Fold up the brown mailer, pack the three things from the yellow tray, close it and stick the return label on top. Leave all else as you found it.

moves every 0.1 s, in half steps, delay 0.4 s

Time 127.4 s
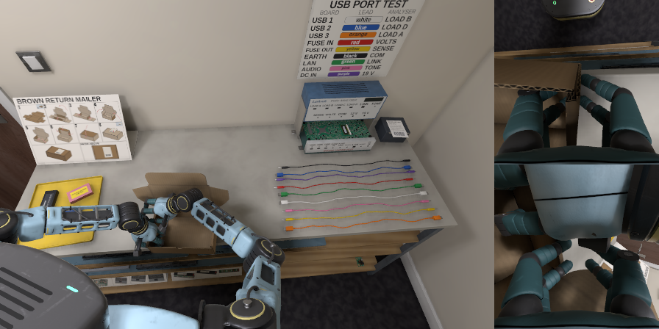C554 R412726360424564507436423506019t519485629i519521631m481521631r481486629e511684306 L415746341511599500401511499006t518512628i519489627m481488627r481510628e352651310

Rt499476503r500476504
Lt500493498i500509496m500510496r500489496
R500528500t499476503r500475503
R500526500t499475503r500475503
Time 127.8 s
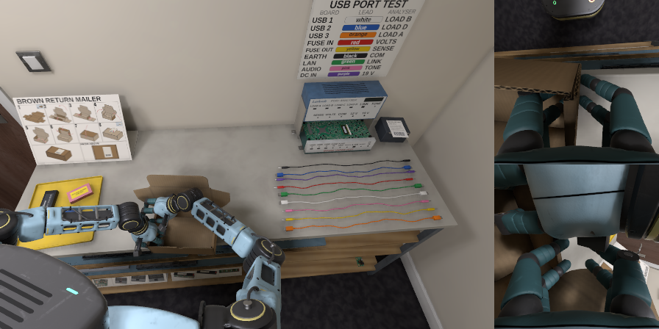C554 R412725360424564507436423506022t519483630i519521631m481521631r481483630e511684306 L415746341511599500401511499006t518512628i519489627m481488628r481510628e352651310

R507508500500500500500r500474503 Li500509497
R515488502500502500500t499475503r500474503 Lm500510496
R533470501500504493500t499476502
R557460498501504486500r500478501 Li500510496
R593458487497502469500t499486500r500485500 Lm500514494r500494498
R627464478496502451500t500494500r500493500 Lm500515493r500496498
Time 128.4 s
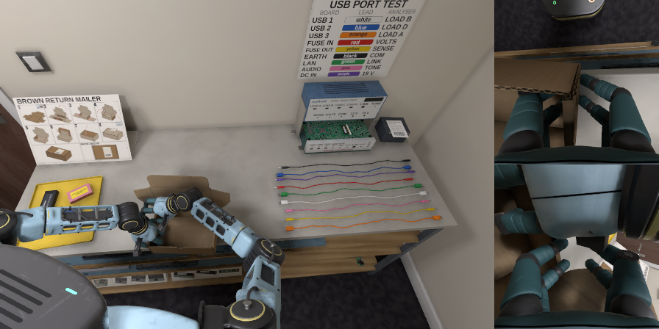C554 R412725360424565508436424507026t519478631i519521631m481521631r481479631e512684306 L415746341511599500401511499005t518510628i519489628m481488628r481509629e352651310

R653466474493500436500t501515499r500513499 Li500509496m500513495r500493497
R667468475493498427500t501519499r500519498 L498500497
R674458485493492431500t501517498r500518498 L487500513500496500500m500512495
R674444496495486438500r500511498 L472500531500492500500
